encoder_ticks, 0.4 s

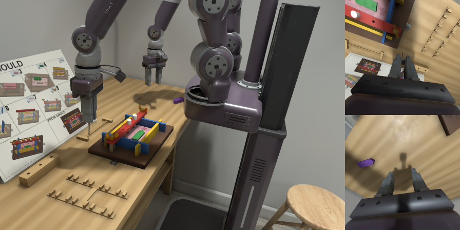R joints -10 9 36 110 0 25 41, 360 -135 119, -1 0 -100, 51 86 -1, 47. L joints 26 12 31 106 -1 31 -14, 368 339 146, 1 1 -100, -19 98 1, 14. Torso joints 687. Base. Camera -48 911 494, 25 -87 -43, -94 -32 9
1933,2150,2459,3303,2048,2332,2513,47,2341,2179,2397,3249,2038,2403,1886,14,687,0,0,2048

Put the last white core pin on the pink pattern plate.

1933,2151,2460,3303,2049,2331,2511,47,2188,2042,2432,3409,2043,2352,2034,0,687,0,0,2048
